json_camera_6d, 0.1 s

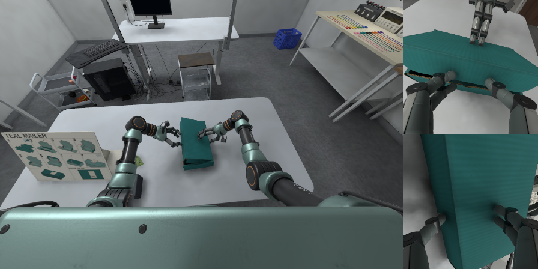R 22 27 807, -74 45 50, -66 -32 -68, 86, tips 0 -54 145, 12 50 147, -12 50 147. L -130 26 758, 71 28 64, 27 74 -62, 50, tips 0 34 145, 12 -33 146, -12 -33 147. Base. Head 0 57. Camera 773, 0 -54 -84
{"right": {"position": [0.022, 0.027, 0.807], "rotation": [0.153, 0.833, -0.532, -0.659, -0.315, -0.683], "gripper": 0.086, "thumb": [0.000, -0.054, 0.145], "index": [0.012, 0.050, 0.147], "middle": [-0.012, 0.050, 0.147]}, "left": {"position": [-0.130, 0.026, 0.758], "rotation": [0.649, -0.616, -0.446, 0.270, 0.735, -0.622], "gripper": 0.050, "thumb": [0.000, 0.034, 0.145], "index": [0.012, -0.033, 0.146], "middle": [-0.012, -0.033, 0.147]}, "base": [0.000, 0.000, 0.000], "head": [-0.001, 1.001]}

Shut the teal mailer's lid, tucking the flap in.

{"right": {"position": [0.019, 0.030, 0.809], "rotation": [0.153, 0.834, -0.530, -0.685, -0.297, -0.665], "gripper": 0.086, "thumb": [0.000, -0.053, 0.145], "index": [0.012, 0.051, 0.147], "middle": [-0.012, 0.049, 0.147]}, "left": {"position": [-0.125, 0.033, 0.772], "rotation": [0.650, -0.616, -0.446, 0.269, 0.735, -0.623], "gripper": 0.050, "thumb": [0.000, 0.033, 0.145], "index": [0.012, -0.034, 0.147], "middle": [-0.012, -0.033, 0.147]}, "base": [0.000, 0.000, 0.000], "head": [-0.002, 1.001]}
